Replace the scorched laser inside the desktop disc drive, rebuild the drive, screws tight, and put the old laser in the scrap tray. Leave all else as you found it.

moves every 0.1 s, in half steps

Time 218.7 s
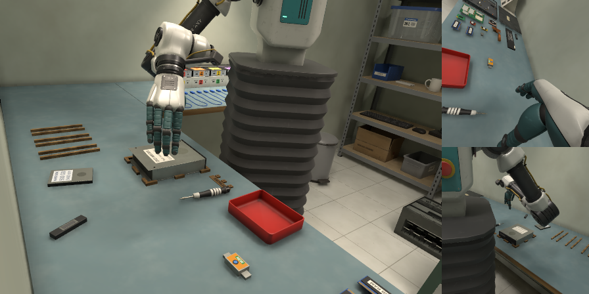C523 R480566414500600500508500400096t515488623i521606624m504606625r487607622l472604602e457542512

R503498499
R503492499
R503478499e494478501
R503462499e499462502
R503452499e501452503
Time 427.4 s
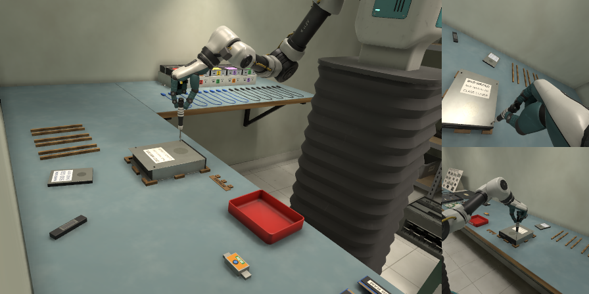C523 R477566481493600494403491476002t523536623i515561625m507545563r490543557l480538554e560539546

hold
hold
hold
hold
hold
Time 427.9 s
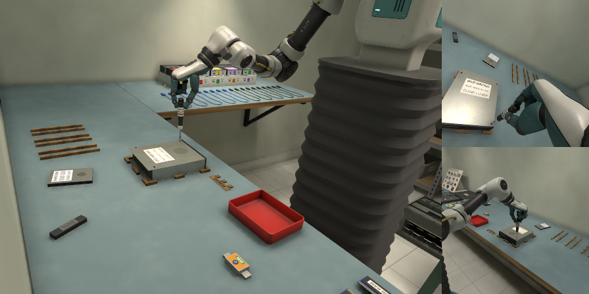C523 R477566481493600494403491476002t522536623i516561625m507545563r490543557l480538554e560539546

hold
hold
hold
hold
hold
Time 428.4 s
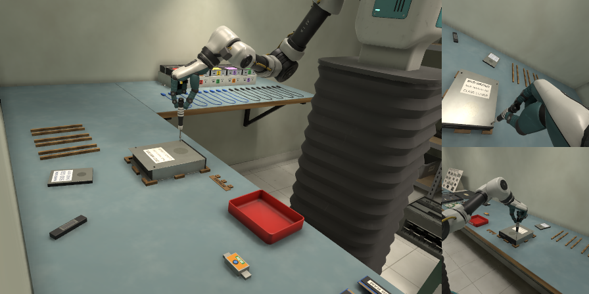C523 R477566481493600494403491476002t521536623i516561625m507545563r490543557l480538554e560539546

hold
hold
hold
hold
hold
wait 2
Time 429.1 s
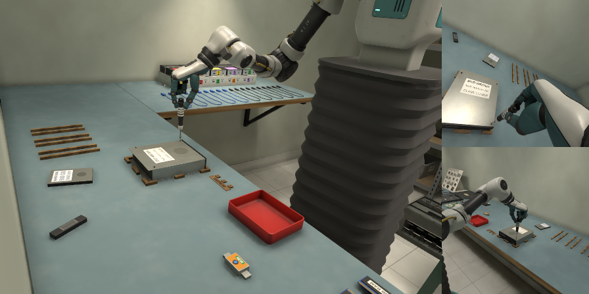C523 R477566481493600494403491476002t521536623i516561625m507545563r490543557l480538554e560539546

hold
R498512500502470498500
R496512499502438498500
R498510502500424498500
R498510502500424498500
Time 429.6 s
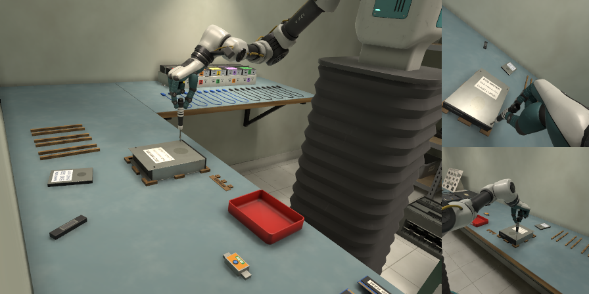C523 R477566481496600492422492438002t521536623i516561625m507545563r490543557l480538554e552527559

R498512500500424498500
R498512498502426498500
R498510498502428498500
R498510498500430498500
R498510498500428498500
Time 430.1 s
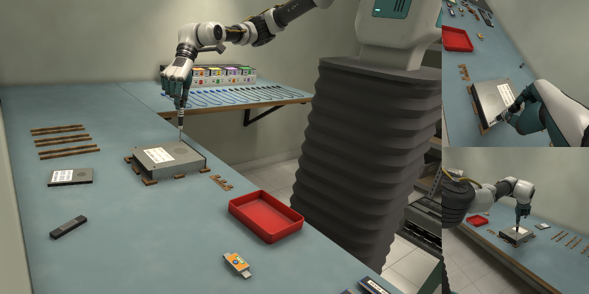C523 R476566481501600492475492403002t521536623i516561625m507545563r490543557l480538554e538512563

R500510498500424498500
R503510494500444498500
R502508496500474498500
hold
hold
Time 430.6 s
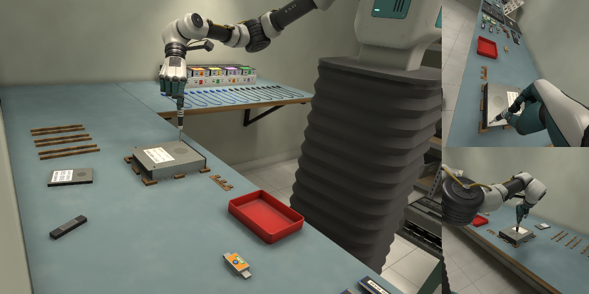C523 R475566480504600492507492401002t521536623i516561625m507545563r490543557l480538554e534516554

hold
R504510501
hold
hold
hold
R502504500t496517494i504479492m500499505r500499504l500500503
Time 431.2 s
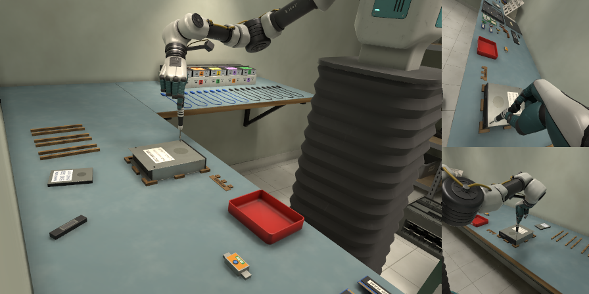C523 R476566480504600492507492401002t521536623i516561625m507545563r490542557l480538554e534516554

R502502500t494502500i500495499m500499511r500498509l499501505
R502502500t495507498i500491497m500499507r500498505l500501502
R504502499t500511497i500488496m500501499r500500499l500501499
R504502499m500500497r500500497l501501497
Rt503512497m500500497r500500497
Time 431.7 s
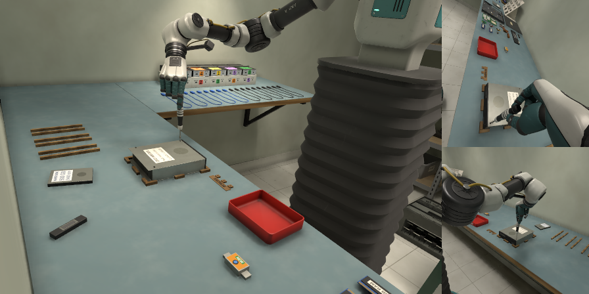C523 R476566480504600492507492401004t517535624i515562625m507544569r490541561l479540555e534516554

Rm500500497r500500497l501501498
Rl501498499
Rt501511496l501499499
Rl501499500
Rt501509497
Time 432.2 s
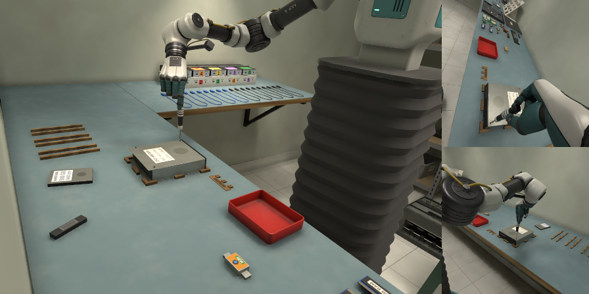C523 R476566480504600493507492401004t518535624i515562625m507544566r491541558l480539554e534516554

hold
Rt500510497
hold
hold
hold
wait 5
